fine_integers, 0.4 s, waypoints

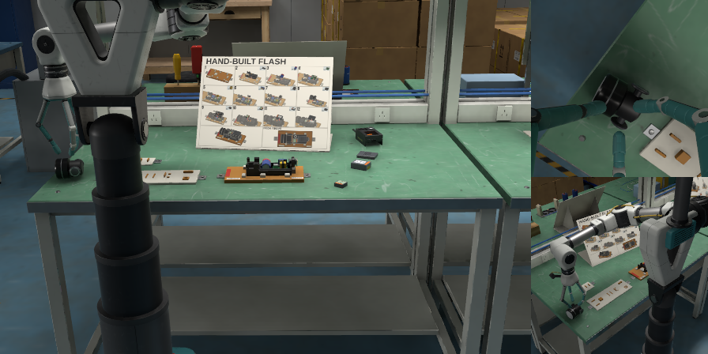R 351 256 884, 0 -1 -100, 20 -98 1, 37, tips 0 -25 199, 22 13 200, -22 12 199. Base. Camera -1201 -416 1398, 93 8 -35, 8 -100 -2
35101,25595,88408,31156,3186,-44,3713,0,-2472,19913,2199,1259,19974,-2173,1202,19939,0,0,0

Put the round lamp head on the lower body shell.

35138,25754,88062,31232,3223,15,3949,0,-2774,19911,2451,1415,19972,-2421,1348,19941,1,6,3
